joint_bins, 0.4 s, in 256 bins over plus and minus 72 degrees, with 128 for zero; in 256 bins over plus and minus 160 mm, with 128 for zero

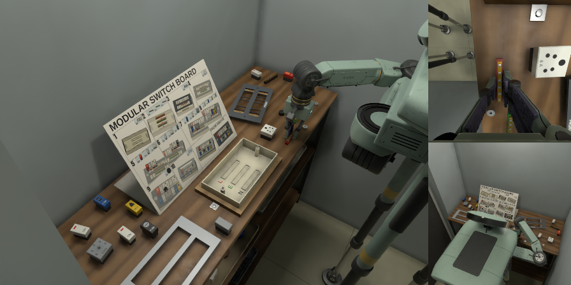R joints 97 96 -73 145 -73 95 -42, 475 -112 820, 0 0 -100, 100 1 0, 11. Torso joints 560. Base. Camera 235 741 1566, 41 -60 -69, -82 -57 1

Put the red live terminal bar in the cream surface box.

128 129 131 127 131 129 128 1 128 128 128 128
